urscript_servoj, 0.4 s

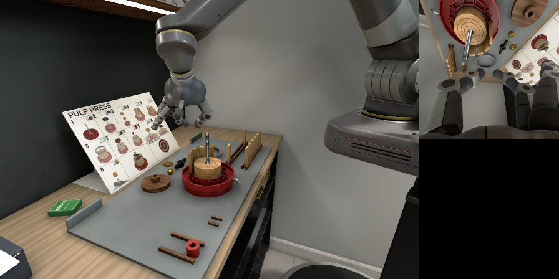R joints -67 33 -16 97 -47 71 10, 486 365 225, 37 -38 -85, 76 65 4, 17, tips 0 -22 175, 30 112 167, 0 19 178, -30 112 167. Torso joints 798. Base. Camera -89 778 429, 71 -61 -35, -65 -76 -2
servoj([-1.1735, 0.5679, -0.2711, 1.6854, -0.8141, 1.2357, 0.1665])
rq_move(226)
set_thumb([0.000, -0.022, 0.175])
set_index([0.030, 0.112, 0.167])
set_middle([0.000, 0.019, 0.178])
set_ring([-0.030, 0.112, 0.167])
set_torso([0.798])
set_base([0.000, 0.000, 0.0000])

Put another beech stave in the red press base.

servoj([-1.0737, 0.4816, -0.3310, 1.7614, -0.8140, 1.2111, 0.0887])
rq_move(223)
set_thumb([0.000, -0.022, 0.176])
set_index([0.030, 0.124, 0.158])
set_middle([0.000, 0.020, 0.178])
set_ring([-0.030, 0.124, 0.157])
set_base([0.000, 0.000, -0.0003])
